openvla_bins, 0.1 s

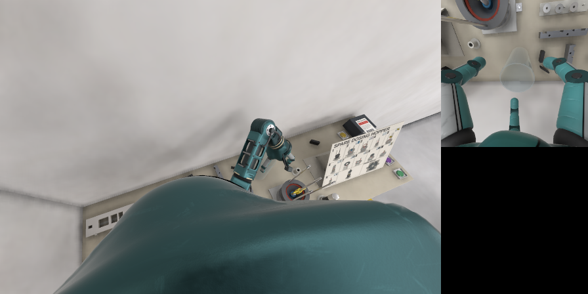R 233 58 755, 10 47 88, -96 -18 20, 112, tips 0 -65 153, 56 32 152, -56 32 153. Base. Head -20 62. Camera 1700, 0 -47 -88

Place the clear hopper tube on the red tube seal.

126 123 131 129 121 125 194 128 128 128 128 128 128 128 128 128 128 128 128 128 128
